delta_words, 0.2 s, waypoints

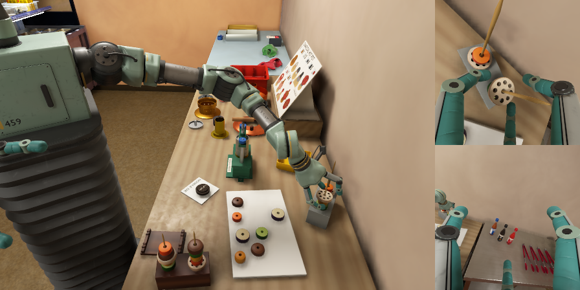R -302 258 276, 98 7 -18, -19 14 -97, 142, tips 0 -82 147, 71 41 147, -71 41 147. L 340 644 638, 62 78 -7, 72 -61 -33, 67, tips 0 38 146, 40 -17 146, -40 -15 146. Base. Camera 764, -1 57 82, 100 2 0

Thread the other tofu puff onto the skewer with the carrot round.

R right 0 tipaway 0 L right 3 up 6 near 2 open 6t500506501i499495500m501493501 B500500500
